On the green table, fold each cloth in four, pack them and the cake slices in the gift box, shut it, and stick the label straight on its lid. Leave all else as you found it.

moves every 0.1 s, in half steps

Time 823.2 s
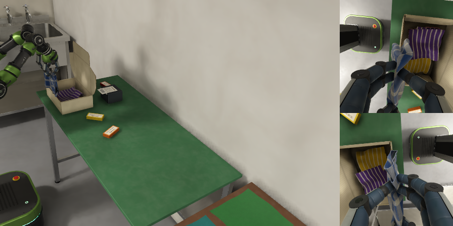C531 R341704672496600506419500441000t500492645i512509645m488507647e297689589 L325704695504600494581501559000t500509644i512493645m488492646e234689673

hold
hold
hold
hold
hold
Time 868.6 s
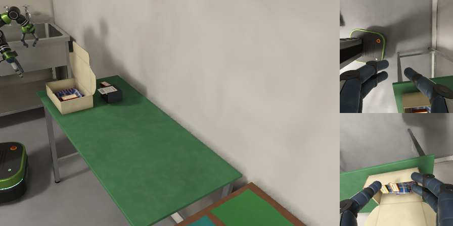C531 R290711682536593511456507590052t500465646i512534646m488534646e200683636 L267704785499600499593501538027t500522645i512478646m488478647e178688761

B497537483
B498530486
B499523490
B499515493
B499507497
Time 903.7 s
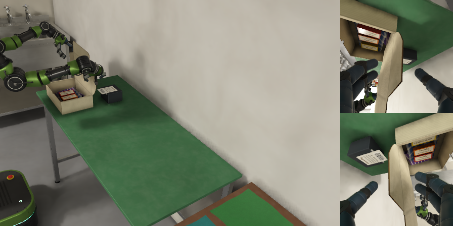C531 R403707677474571566407500464065t500458646i512540646m488540646e321680600 L343707760555571455563500578065t500541645i512460647m488460647e245679706

R494508508 L507508493
R497508508 L507508493
R495506507 L505506493
hold
hold
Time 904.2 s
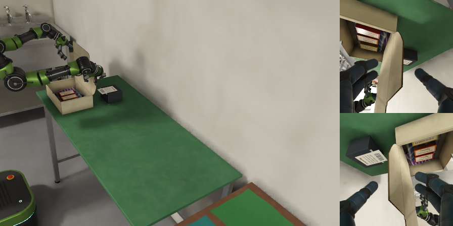C531 R402709679475571566407500464065t500458646i512540646m488540646e321680601 L344709759555571455563500578065t500541645i512460647m488460647e246679705

hold
L499498499
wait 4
L500498500
hold
hold
hold
Rt500504500i500496500m500496500 Lt500496500i500504500m500504500
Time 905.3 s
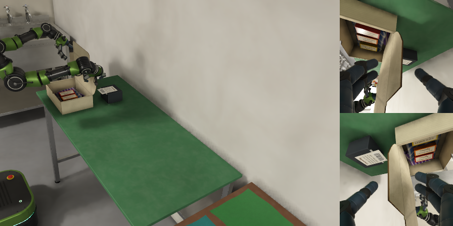C531 R402709679475571566407500464065t500458646i512540646m488540646e321680601 L344709759555571455563500578065t500541645i512460647m488460647e246679705

Rt500505500i500495500m500495500 Lt500495500i500505500m500505500
Rt500505500i500495500m500495500 L497498497t500495500i500505500m500505500
Rt500505500i500495500m500495500 Lt500495500i500505500m500505500
Rt500505500i500495500m500495500 Lt500495500i500505500m500505500
Rt500505500i500495500m500495500 Lt500495500i500505500m500505500
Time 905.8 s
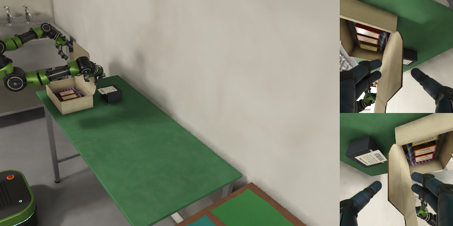C531 R402709679475571566407500464050t500466646i512533646m488533646e321680601 L344708759555571455563500578050t500534646i512467647m488467647e246679705

Rt500505500i500495500m500495500 Lt500495500i500505500m500505500
Rt500505500i500495500m500495500 Lt500495500i500505500m500505500
Rt500505500i500495500m500495500 Lt500495500i500505500m500505500
Rt500506500i500495500m500495500 Lt500495500i500505500m500505500
Rt500506500i500495500m500495500 Lt500495500i500505500m500505500
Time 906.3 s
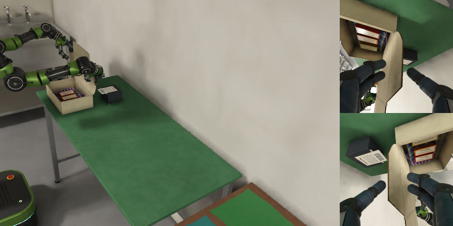C531 R402709679475571566407500464035t500474646i512526646m488526646e321680601 L344709759555571455563500578035t500526646i512474647m488474647e246679705

Rt500506500i500495500m500495500 Lt500495500i500505500m500505500
Rt500506500i500495500m500495500 Lt500495500i500505500m500505500
Rt500506500i500495500m500495500 Lt500495500i500505500m500505500
Rt500506500i500495500m500495500 Lt500495500i500505500m500505500
Rt500506500i500495500m500495500 Lt500495500i500505500m500505500
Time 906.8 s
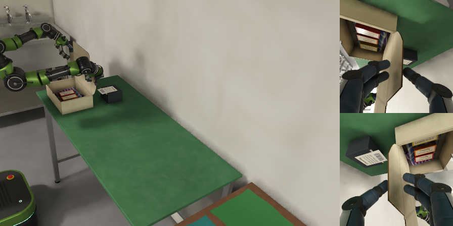C531 R402709679475571566407500464019t500483646i512519646m488519646e321680601 L344709759555571455563500578021t500519646i512481647m488481647e246679705

Rt500506500i500495500m500495500 Lt500495500i500505500m500505500
Rt500506500i500495500m500495500 Lt500495500i500506500m500505500
Rt500506500i500495500m500495500 Lt500495500i500506500m500505500
Rt500506500i500495500m500495500 Lt500495500i500506500m500506500
Rt500501499i500495500m500495500 Lt500495500i500506500m500506500
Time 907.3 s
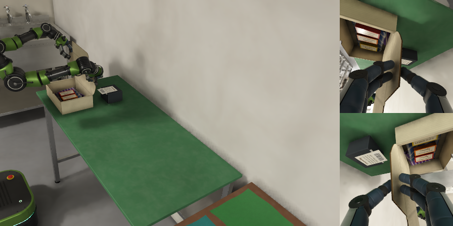C531 R402709679475571566407500464006t500490646i512513647m488513647e321680601 L344709759555571455563500578007t500512646i512489647m488487647e246679705

Ri500495500m500495500 Lt500495500i500506500m500506500
Ri500495500m500499500 Lt500495500i500506500m500500499
Ri500495500m500501500 Lt500493497i500505498m500507497
Ri500499500m500498500 Lt500486492i500510494m500513494
Rt500508496i500495497m500492497 Lt500481488i500514491m500518491
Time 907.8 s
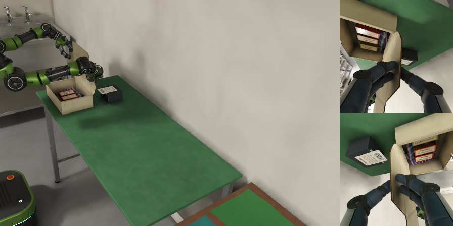C531 R402709679475571566407500464003t500489645i512507647m488510647e321680601 L344709759555571455563500578000t500508645i512494646m488490647e246679705

Rt500516492i500490494m500486494
Rt500520490i500486493m500483492 L497498500t500482490i500514493m500518492
Ri500488494
R497496497 L494498500
R496496496t500517491
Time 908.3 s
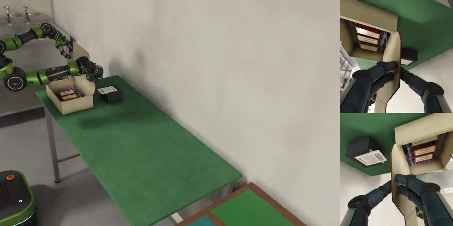C531 R402709679474571566407500464000t500492644i512505645m488508646e321680601 L344709759555571455563500578000t500507644i512494646m488491646e246679705

Ri500487494 L494498497
R496498496 L494498497
R494498497500502500500 L493498495
R494498497
R494496497 L493498495
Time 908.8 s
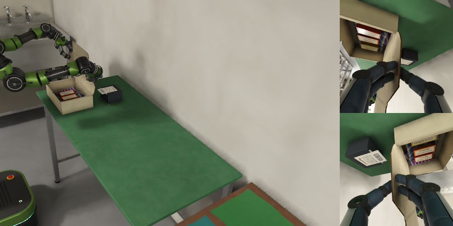C531 R401709678475571566407500464000t500492644i512505645m488508646e320681600 L344709758555571455563500578000t500507644i512494646m488491646e245680705

R494496497
R494496497 L493498495501500499500
R494498497
R494498497 L495498494
R494498497
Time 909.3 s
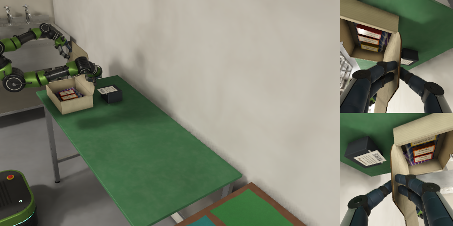C531 R401709678475571566407500464000t500492644i512505645m488508646e320681600 L343709758555571456563500578000t500507644i512494646m488491646e245680704

L495498494
R493498498
L496498496
hold
hold
L497498497
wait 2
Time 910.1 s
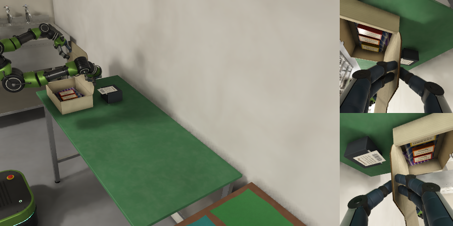C531 R400709678475571566407500464000t500492644i512505645m488508646e319681600 L342709757555571456563500578000t500507644i512494646m488491646e244681703

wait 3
R496498498500502500500 L499498496500498500500
R493496498500506500500 L497498494500494500500
R489496497500510500500 L496498493500490500500
R486496497500516500500 L493498490500484500500
R483498496500520500500 L492498485499482501500
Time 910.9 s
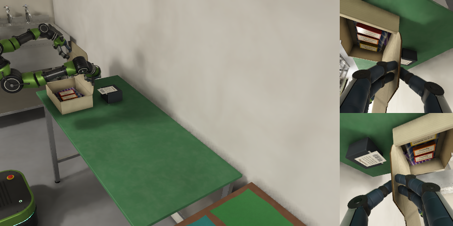C531 R400709677477571567405500468000t500492644i512505645m488508646e316682599 L342709757557571458560500580000t500507644i512494646m488491646e243682701

R483498499500522500500 L492498485500478500500
R483498499500522500500 L492500485500478500500
R483498499500522500500 L494500484500478500500
R483498499500522500500 L495500483500478500500
R483498502500522500500 L496500484500478500500
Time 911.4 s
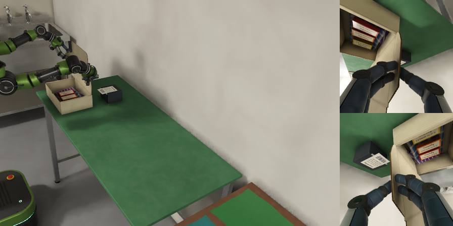C531 R397709676489571569401500484000t500492644i512505645m488508646e309685597 L340709755563571468546500589000t500508644i512494646m488492646e239684695

R483498502501522501500 L495500483500478500500
R483498502501522501500 L495498483500478500500
R481498503500520500500 L495498483500478500500
R481498503501520499500 L498498483499478499500
R481498503501522499500 L498500483499478499500
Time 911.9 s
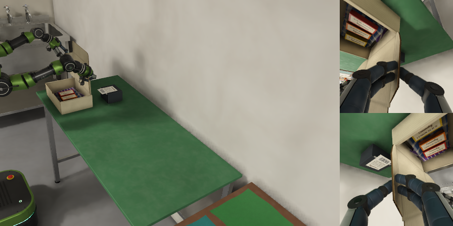C531 R395709676500571570400500500000t500492644i512505645m488507646e303687595 L339709753567571478531500595000t500508644i512494646m488492646e235686690

R484498504501522499500 L498500483500478500500
R484498504500522500500 L498498483500478500500
R484498504500522500500 L498498483500478500500
R484496504500522500500 L499498484500478500500
R483496505501520499500 L499498484501480499500
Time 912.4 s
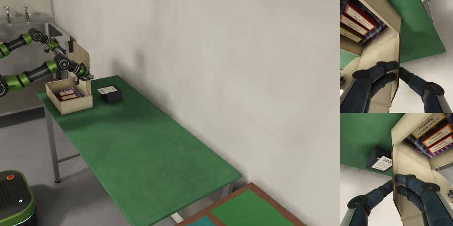C531 R392709677511571569401500516000t500491644i512505645m488506646e298688594 L339709750569571489516500599000t500508644i512494646m488493646e232688685

R484496504501520499500 L499498484501480499500
R484498506501522499500 L499498484501478499500
R486498505500520500500 L499498484500480500500
R487498504500516500500 L499498487500484500500
R491496502501512499500 L499498490500488500500
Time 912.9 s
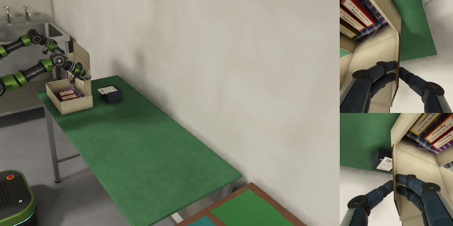C531 R390709677521571567405500530000t500492644i512506645m488506646e295688593 L339709748570571499501500600000t500508644i512494646m488493646e231688682

R494496503501506499500 L500498494
hold
hold
hold
R496496501501502499500 L499498496501498499500
R494496503501506499500 L499498493500494497500
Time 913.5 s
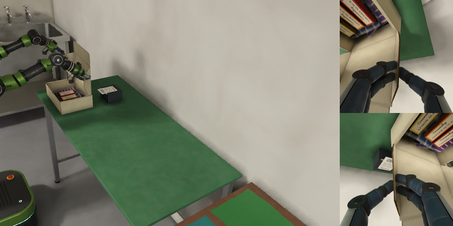C531 R390709677523571566406500533000t500492644i512506645m488506646e294688593 L339709748570571502498500600000t500508644i512494646m488493646e230688681

R491498502500510500500 L499498490499490499500
R488498505500516500500 L501498486499484499500
R485498508501520499500 L502498485500480500500
R484498509501522499500 L502498482501478499500
R484498509501524499500 L502498482501476499500
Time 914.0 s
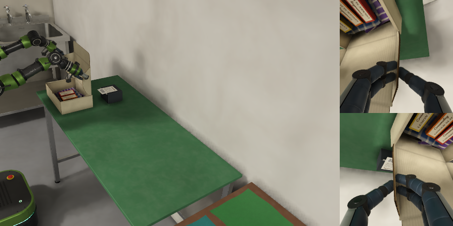C531 R388709678531571564410500544000t500492644i512506646m488506646e293689593 L339709745570571509487500599000t500508644i512494646m488493646e230688680

R484498509500524500500 L502498482501476499500
R484498509500524500500 L505498482500476500500t500481490m500514493
R483498511500522500500 L505498482500478500500
R485498511501522499500 L505498482500478500500
R484498512501522499500i500486493m500488494 L505498482500478500500
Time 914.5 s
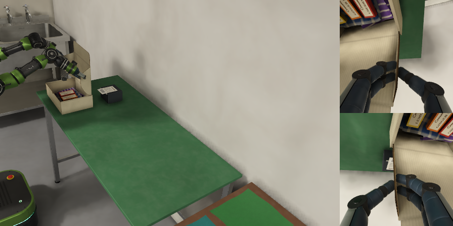C531 R385709680541571557419500559000t500492644i512506646m488506646e293688595 L340709742568571521470500595000t500508644i512494646m488493646e231688679

R485496513500520500500 L506498483500478500500
R485496513500520500500 L508498485501478499500
R488496514500520500500 L509498483501480499500
R488498514500522500500 L509500483500480500500
R488498514500522500500 L509498483500480500500
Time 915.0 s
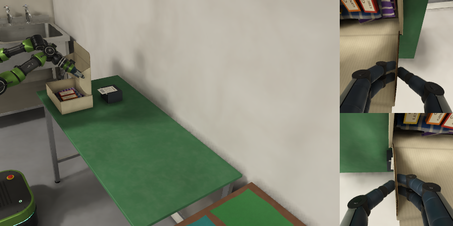C531 R383709682550571550429500571000t500492644i512506646m488505646e294688598 L341709740564570532455500589000t500508644i512493646m488494646e234688678

R488498514500518500500 L508498485500480500500
R488498511500516497500 L506498489500484500500
R491498508i500484492 L505498490500490500500
hold
R496496501500502500500 L500498497501498499500
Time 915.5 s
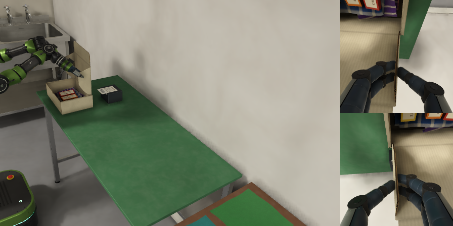C531 R382709684555570545437500578000t500492644i512507646m488505645e294687601 L343709738560571538446501584000t500508644i512493646m488494646e237687678

hold
Li500517492m500513494
hold
hold
R496498501501498499500
R492500500502498496500 L495502494503500497500
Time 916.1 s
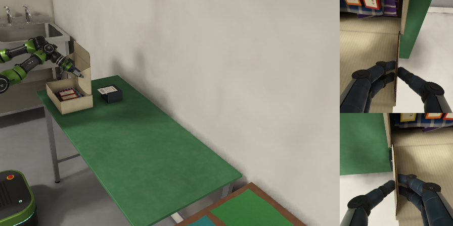C531 R382709684555570545438500578000t500492644i512507646m488505645e295687601 L343709738560570538446501584000t500508644i512493646m488494646e237687678

R489504497505498493500 L492504491506500495500
R486504494506498492500 L488506490507500493500
R485506492508498490500 L488506490506500492500
R485506492506498489500t500517492i500483491m500490495 L488508490506500492500
R486506494506498489500 L489508491508500490500
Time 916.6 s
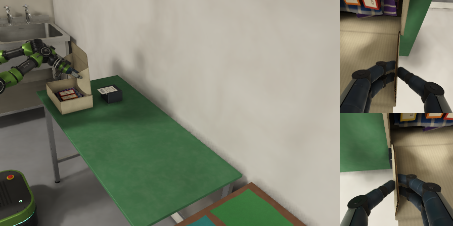C531 R380710683559565548437500578000t500492644i512507646m488505645e292688597 L341710736563565542445500584000t500508644i512493646m488494646e233688677

R486506494506498492500 L489508491508502490500
R486508494506498492500 L488508492508502490500
R486508494508498490500 L488508492508500490500
R486508494506498489500 L488508490508500490500
R486508494506500489500 L489508491508500490500
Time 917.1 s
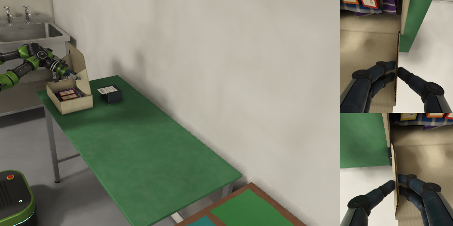C531 R378711681563559551437500577000t500491644i512507646m488505645e288689592 L339711735567559544445499584000t500508644i512493646m488494646e227689675

R488510492506500492500 L489510491506502492500
R488510492508500490500 L489510491506500492500
R488510492508498490500 L489510491508500490500
R486512494506498489500 L489512491508500490500
R486512494505498490500 L489512491508500490500
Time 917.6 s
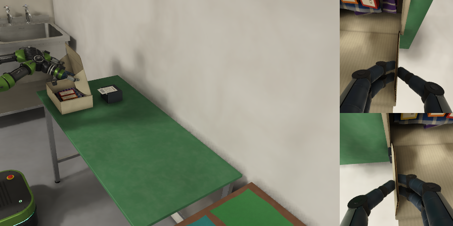C531 R376713680567552553437501578000t500491644i512507646m488505645e286689588 L337713733571553547445499584000t500508644i512493646m488494646e222689674

R486512494505500490500 L489512491508502490500
R489512494506500492500 L489512491509502492500
R489512494508498490500 L490512492509500492500
R489512494508498490500 L490512492508500490500
R489512494506498489500 L490512492508500490500
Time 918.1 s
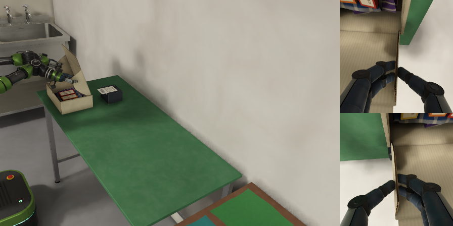C531 R373715678570544556437501578000t500491644i512507646m488505645e284689584 L334715732575544550445498584000t500508644i512493646m488494646e218689673

R489514494506500489500 L490512492506502492500
R490514495506500489500 L490512492508500490500
R489514494506500492500 L490514492508500490500
R489514494506498492500 L490514492508500490500
R490514495506498492500 L492514491508502490500
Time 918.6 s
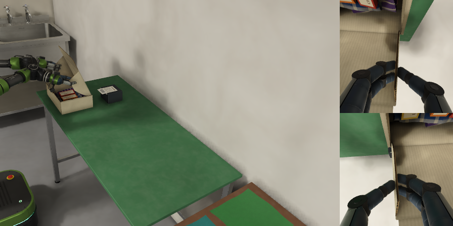C531 R371717676573537558437502578000t500491644i512506646m488505645e282689581 L332717730577537552445498583000t500508644i512493646m488494646e214689672

R490514495506498489500 L493514493508500490500
R490514495506500489500 L492514494509500492500
R490516495506500489500 L492514494507500493500
R490516495506500492500m500491496 L492514494506502492500
R492514497506498492500 L493514493508502490500
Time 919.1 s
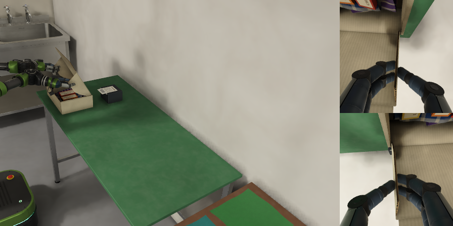C531 R370719675575529559438502578000t500491644i512506646m488505646e281689579 L330720729580529553445498584000t500508644i512493646m488494646e212689672

R492516497506498492500 L493514493508500490500
R492516497506498489500 L493514493508500490500
R490516495506500489500 L495514494508500490500
R492516497505500490500 L493514495508500490500
R493516495506500492500 L493514495508500490500
